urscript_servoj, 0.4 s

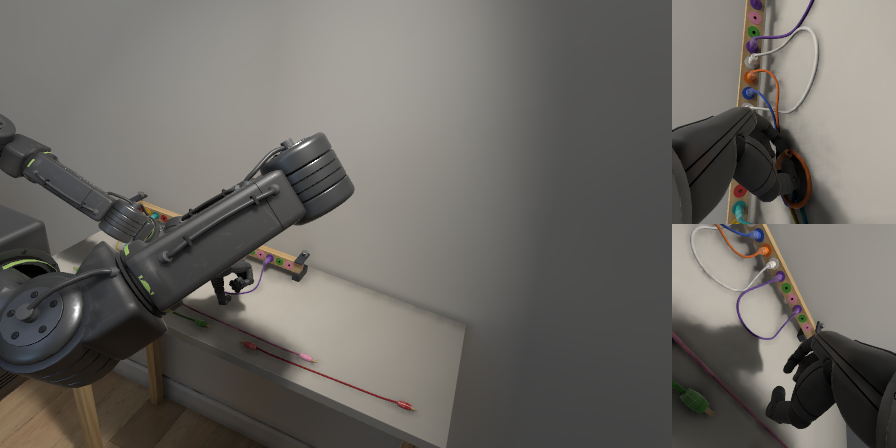R joints 122 31 -142 133 50 -71 104, 443 -185 56, -1 -32 -95, 100 -1 0, 10, tips 15 23 90, 14 56 91, 5 37 62, -8 34 55, -18 33 50. L joints 89 27 -114 107 30 -68 57, 548 73 1, 30 42 -86, -81 58 0, 2, tips 14 -28 91, 16 -49 92, 5 -36 62, -8 -34 55, -18 -33 50. Torso joints 640. Base. Camera -144 -527 647, 84 23 -50, 35 -92 16
servoj([2.1308, 0.5433, -2.4744, 2.3190, 0.8767, -1.2446, 1.8208]) # right
rq_move(223) # right
set_thumb([0.015, 0.023, 0.090]) # right
set_index([0.014, 0.056, 0.091]) # right
set_middle([0.005, 0.037, 0.062]) # right
set_ring([-0.008, 0.034, 0.055]) # right
set_little([-0.018, 0.033, 0.050]) # right
servoj([1.5448, 0.4650, -1.9962, 1.8614, 0.5176, -1.1817, 0.9984]) # left
rq_move(247) # left
set_thumb([0.014, -0.028, 0.091]) # left
set_index([0.016, -0.049, 0.092]) # left
set_middle([0.005, -0.036, 0.062]) # left
set_ring([-0.008, -0.034, 0.055]) # left
set_little([-0.018, -0.033, 0.050]) # left
set_torso([0.640])
set_base([0.000, 0.000, 0.0000])

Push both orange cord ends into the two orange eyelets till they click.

servoj([2.1312, 0.5433, -2.4741, 2.3177, 0.8780, -1.2437, 1.8192]) # right
rq_move(222) # right
set_little([-0.018, 0.033, 0.049]) # right
servoj([1.5419, 0.4646, -1.9984, 1.8580, 0.5181, -1.1801, 0.9973]) # left
rq_move(255) # left
set_thumb([0.015, -0.032, 0.087]) # left
set_index([0.016, -0.043, 0.088]) # left
set_middle([0.005, -0.036, 0.060]) # left
set_ring([-0.008, -0.034, 0.053]) # left
set_little([-0.017, -0.033, 0.048]) # left
